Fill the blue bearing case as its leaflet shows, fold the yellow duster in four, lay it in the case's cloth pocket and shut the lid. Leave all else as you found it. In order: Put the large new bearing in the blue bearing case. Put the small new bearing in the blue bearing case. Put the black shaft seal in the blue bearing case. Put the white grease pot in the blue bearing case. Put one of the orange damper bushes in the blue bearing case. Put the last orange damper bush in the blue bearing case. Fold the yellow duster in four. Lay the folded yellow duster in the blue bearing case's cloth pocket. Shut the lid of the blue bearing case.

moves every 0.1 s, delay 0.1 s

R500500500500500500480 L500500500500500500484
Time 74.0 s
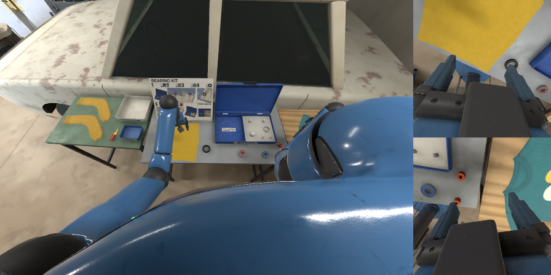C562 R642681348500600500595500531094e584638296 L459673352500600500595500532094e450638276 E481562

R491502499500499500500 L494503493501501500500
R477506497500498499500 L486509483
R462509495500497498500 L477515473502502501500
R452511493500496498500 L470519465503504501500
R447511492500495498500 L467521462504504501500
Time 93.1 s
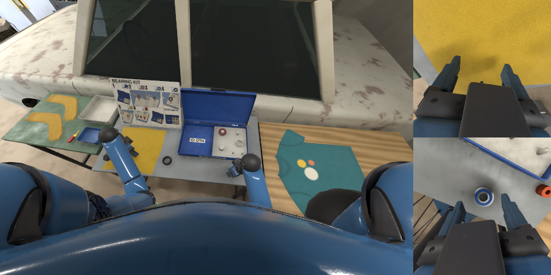C560 R537688304491598515588500548069e559649219 L389686334490598515578517440078e436651261 E500560

R500520501
R500515500501500500460
R500508499500500500460
R500503500500500500460
R500501501500500500460
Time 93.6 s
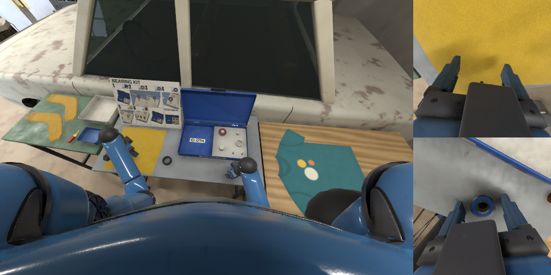C560 R537697304491598515588500548064e560649218 L389686334490598515578517440078e436651261 E500560

R500500500500500500460
R500500500500500500490
R500500500500500500490
R500500500500500500490
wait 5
R500491500
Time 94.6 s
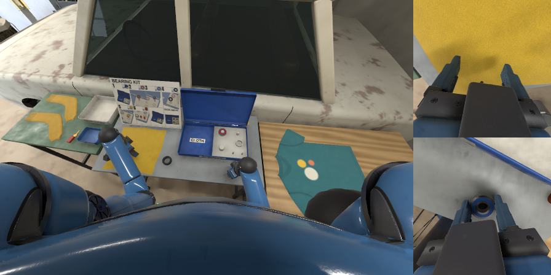C560 R537698304491598515588500548045e559649218 L389686334490598515578517440078e436651261 E500560

R500482502
R502472513501500499500
R505466524502500499500
R507469534
R509478542501500499500
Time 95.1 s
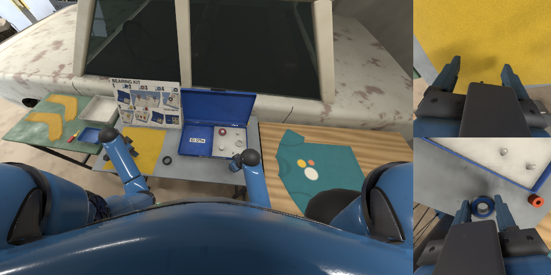C560 R538685311492598517588499548045e557651225 L389686334490598515578517440078e436651261 E500560

R509486546
R509492547
R510495547
R510496547
R510495546
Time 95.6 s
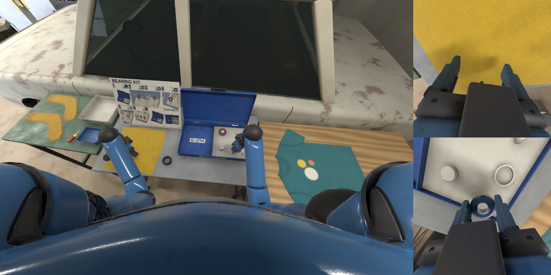C560 R544679337493598517588498548045e553653251 L389686334490598515578517440078e436651261 E500560

R510496546500500500500
R509500546
R509505545499500501500
R508510537
R506513527
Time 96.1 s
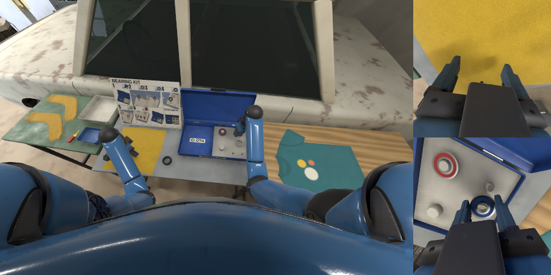C560 R549680362492598515587500548045e553648275 L389686334490598515578517440078e436651261 E500560

R502509514500500500500
hold
R500499499
hold
hold
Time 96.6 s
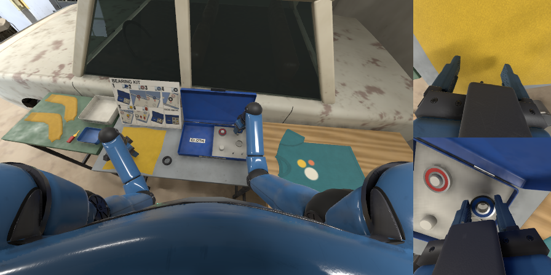C560 R550683367492598515587500548045e554646281 L389686334490598515578517440078e436651261 E500560

hold
R499502501
R499505501
R500508500
R500511499
R500513499
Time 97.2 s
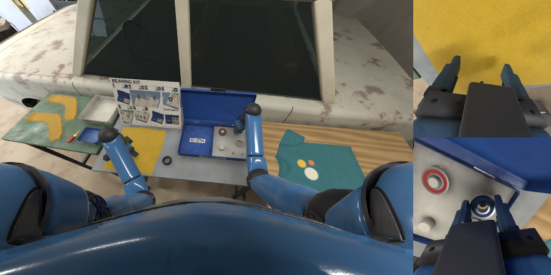C560 R550686367492599515587500548045e554646281 L389686334490598515578517440078e436651261 E500560

R500513500
R500512500
R500509500
hold
R500501500
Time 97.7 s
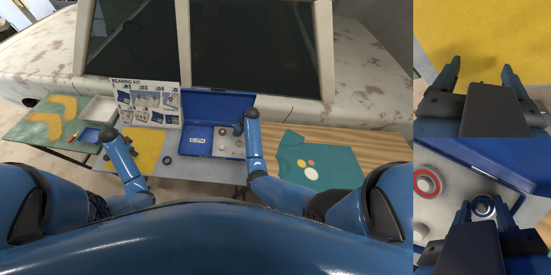C560 R550692367492598515587500549045e554646280 L389686334490598515578517440078e436651261 E500560

hold
hold
R500501500500500500514 L499489500503500501500
R500501500500500500512 L499477501506500503500
L498468502508500505500
L498464502509500506500
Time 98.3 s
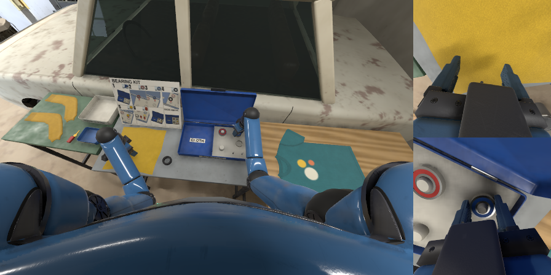C560 R550692368492598515587500549045e554646280 L389681334488597519578521441078e436651260 E500560

L498466502508500505500
R500498500 L498473501507500504500
R500488499 L499485501
R497478498500500500521
R485477495501497501500
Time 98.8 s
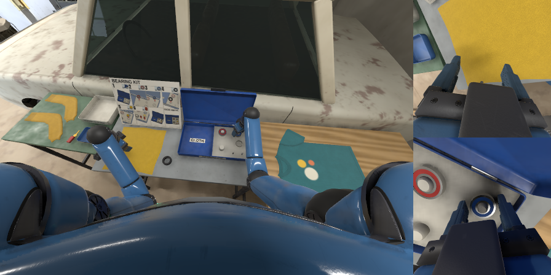C560 R550691367492598515587500549057e554646280 L388666335480593532576535445078e437652259 E500560

R472481490501493502500
R461486484501490502500
R455490481502489503500
R453492481502488503500
R453493481502488503500
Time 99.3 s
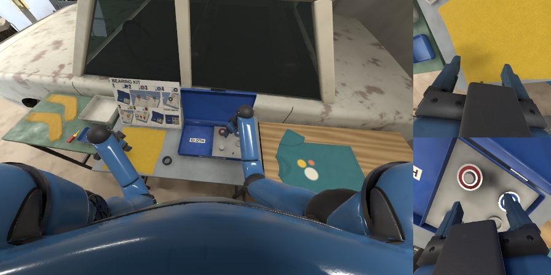C560 R534681361486598516580501560078e550648276 L388666335480593531576535445078e437652259 E500560

R452492481502488504500
R453492481502488504500
R453492481502488503500
R452492480501488503500
R452492480501488504500
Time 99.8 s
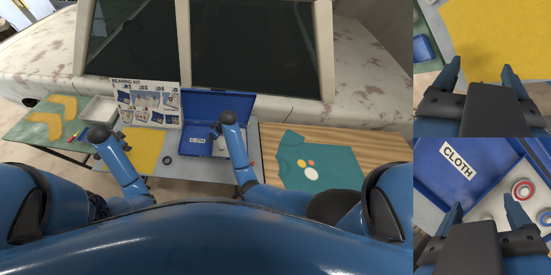C560 R507677351477596516564502577078e545649271 L388666335480593531576535445078e437652259 E500560

R453491481502488504500
R453491481502488504500
R453492480502488504500
R453492480502488503500
R453492480502488503500
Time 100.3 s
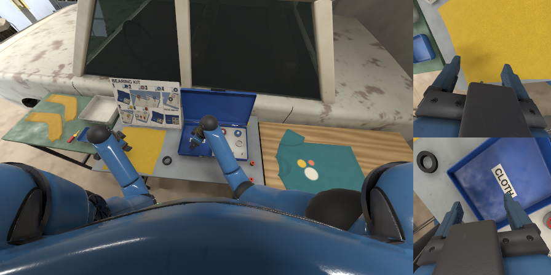C560 R481672340468594513545503589078e538649269 L388666335480593531576535445078e437652259 E500560

R453491480502488504500
R453491480501488504500
R453492480501488503500
R454491481502488503500
R460492483502489503500
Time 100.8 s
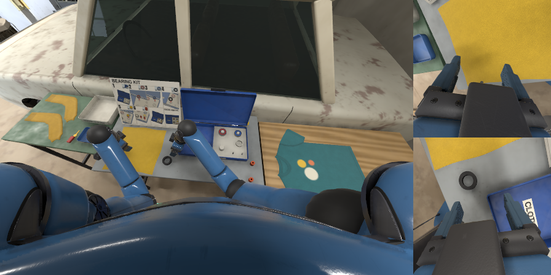C560 R455668329461592508523502597078e529646271 L388666335480593531576535445078e437652259 E500560

R469494486501492503500
R483497492501496502500
hold
hold
hold
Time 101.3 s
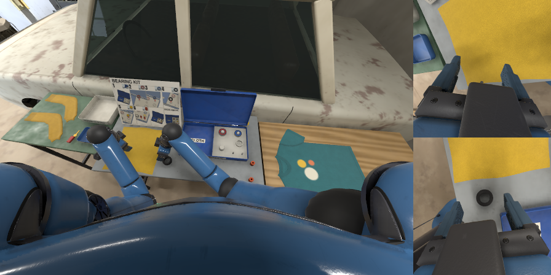C560 R441666323457590505511499599078e523644272 L388666335481593531576535445078e437652259 E500560

hold
hold
R500502500 L500502499
R500508500e499508501 L500508499e500509499
R500516500e499517501 L500516500e500518500
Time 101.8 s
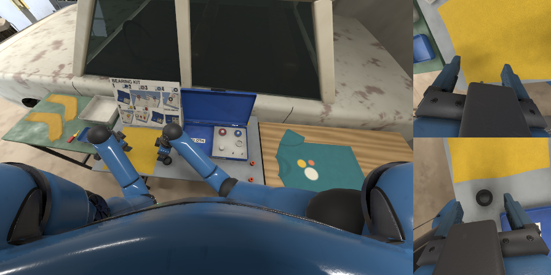C560 R441666323456590505511500599078e523643272 L388667335480593531576535445078e437651259 E500560

R500522500e500521501 L500523500e501522499
R500525500e501521500 L500525501e502521497
R500523500e501520500 L500523500e501520498
R500519500e500519501 L500519500e500520500
R500516500e499519501 L500516499e500520501
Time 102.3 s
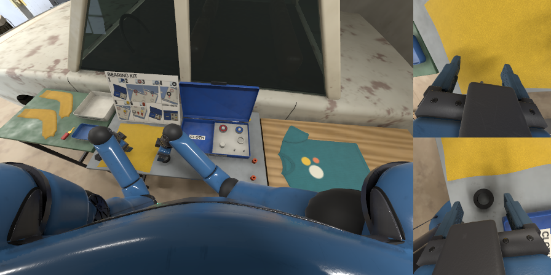C560 R441667323456590505511500599078e523643271 L388668335480593531576535445078e437651258 E500560

R500512500e498518502 L500512500e498519502
R500505500
hold
hold
hold
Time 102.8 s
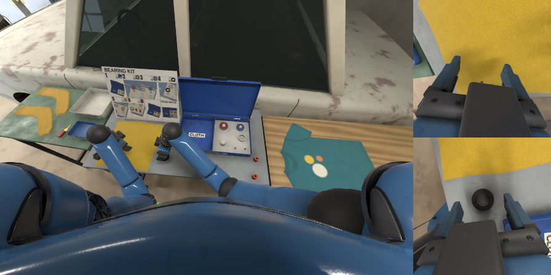C560 R441665323456590505511500599078e522643272 L388666335480593531576535445078e437652259 E500560

hold
R497510500499499500500
R494521499
R494525499
R496523499
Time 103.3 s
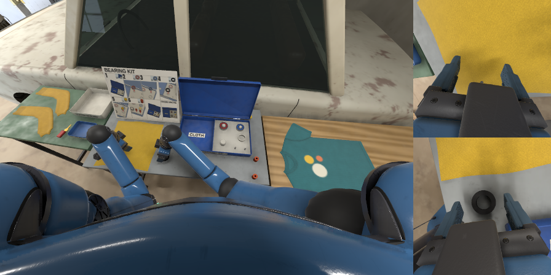C560 R439671323456590504510501599078e523644272 L388666335480593531576535445078e437652259 E500560

R498519500
R500515500500500500460
R500509499500500500460
R500503500500500500460
R500500500
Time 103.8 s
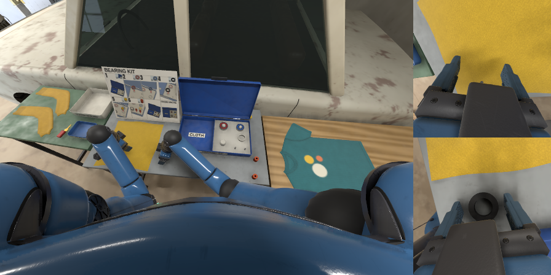C560 R438680323456590504510501599078e524644270 L388666335480593531576535445078e437652259 E500560

R500500500500500500460
R500500499500500500460
R500500499500500500490
R500500500500500500490
R500500500500500500490
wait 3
R501491500500501500500
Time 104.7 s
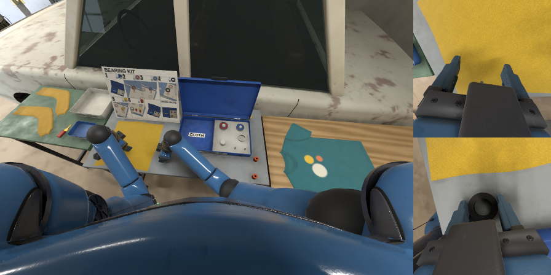C560 R438680323456590504510501599054e524644270 L388666335480593531576535445078e437652259 E500560

R503480501500503500500
R512471504498509500500
R524467506497515501500
R537471509497517501500
R547479511497517500500
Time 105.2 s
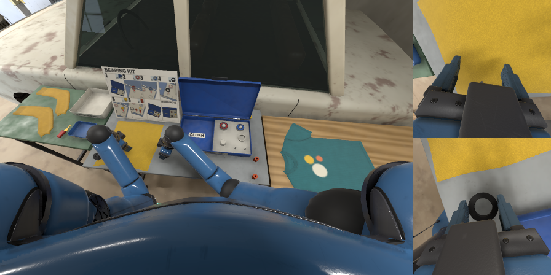C560 R444668324456590508523503597054e525645270 L388666335481593531576535445078e437652259 E500560

R552487512498516499500
R553492513498515499500
R554495513499514499500
R554495512499515499500
R555495512500515498500
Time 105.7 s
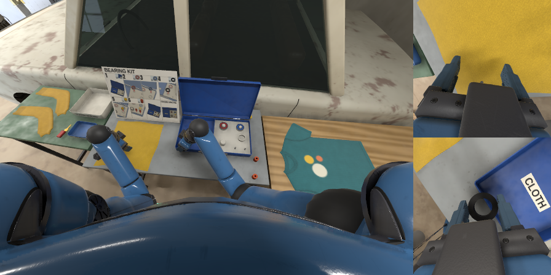C560 R472661331460590517551506586054e537649267 L388666335481593531576535445078e437652259 E500560

R555495513500515498500
R555496513501515498500
R555499514502515498500
R555506513502516498500
R552512513502517498500
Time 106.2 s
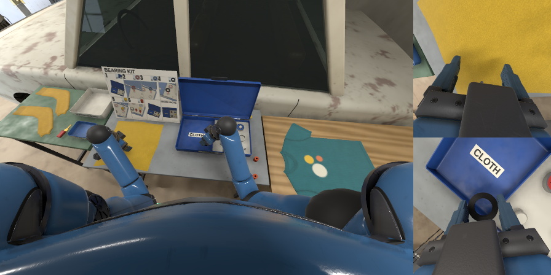C560 R501658338468591528573504568054e546651262 L388666335481593531576535445078e437652259 E500560

R543516511503515498500
R532516508503513498500
R518511504
hold
R500501500500501500500
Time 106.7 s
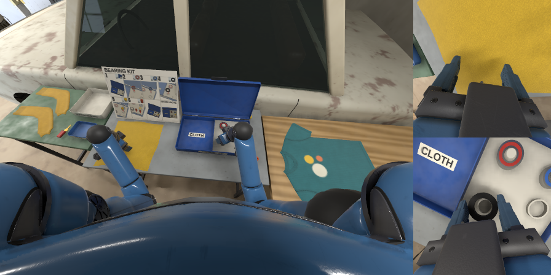C560 R521665342478590538587500549054e551653254 L388666335480593531576535445078e437652259 E500560

hold
hold
R501502500
R501504500
R501508500
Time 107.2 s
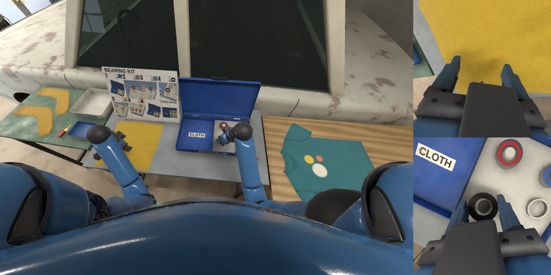C560 R522666342479590538588500548054e551653253 L388666335480593531576535445078e437652259 E500560

R500512500
R500513499
R500513499
R500513500
R500509501
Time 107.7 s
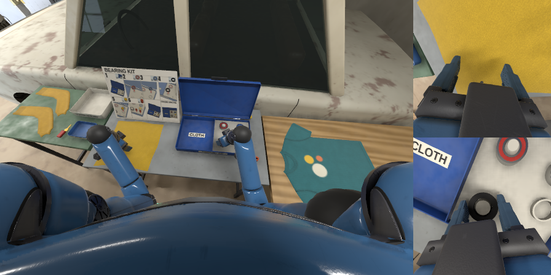C560 R522672342479590538588500548054e552653250 L388666335480593531576535445078e437652259 E500560

R500504500
hold
L500500500
hold
R500502500499500499515
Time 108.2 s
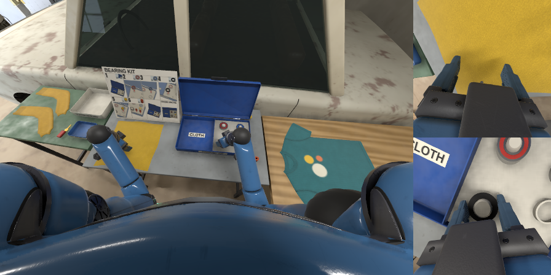C560 R522674342478590539588500548054e552653249 L388666335480593532576535445078e437652259 E500560

R500502500499500499512
hold
R500501500500500500500
R500498500
R501488500
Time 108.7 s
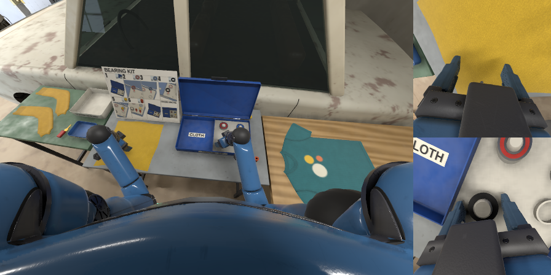C560 R522674342479590538587500549066e552653249 L388666335480593531576535445078e437652259 E500560

R502476501500499500483
R509468505503495500500
R518466509506491500500
R529472515508488500500
R538480520509486500500
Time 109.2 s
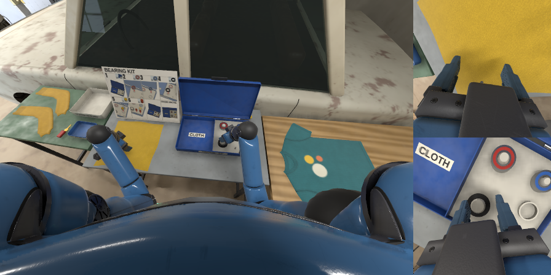C560 R526662344476588541584498555049e552653254 L388666335481593531576535445078e437652259 E500560

R544489523508486500500
R546497523506486499500
R546502523505487498500
R546504522504487498500
R545505522502485498500
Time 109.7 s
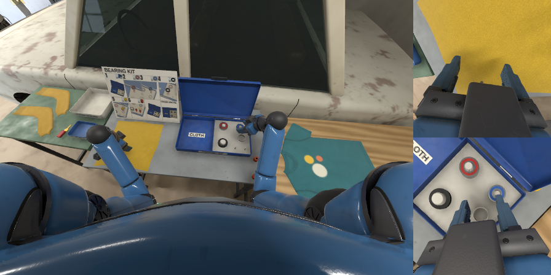C560 R549657356465583544566488574049e557651264 L388666335481593531576535445078e437652259 E500560

R542505524501483497500
R536504527500483497500
R529503530500483497500
R521502532499483497500
R514501533497482497500
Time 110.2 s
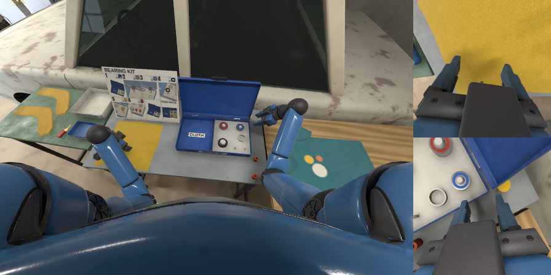C560 R570659370456583533539485591049e569643284 L388666335480593531576535445078e437652259 E500560

R508502531496482498500
R504502528496483498500
R500503522496483498500
R496503516496483498500
R494503510495484499500
